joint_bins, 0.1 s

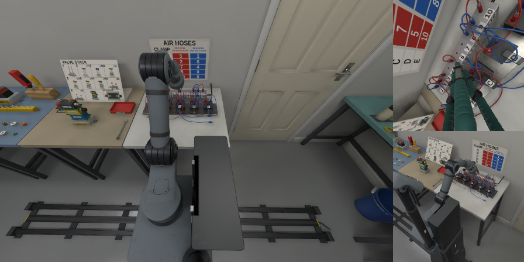R joints 84 7 27 99 -2 18 11, 70 -714 999, 0 -63 -78, -95 24 -19, 21. Torso joints 720. Base. Head -89 52. Camera -59 94 1547, 1 -62 -79, -100 -1 0

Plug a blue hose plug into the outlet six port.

132 124 128 115 110 160 106 41 128 128 128 128 128 128
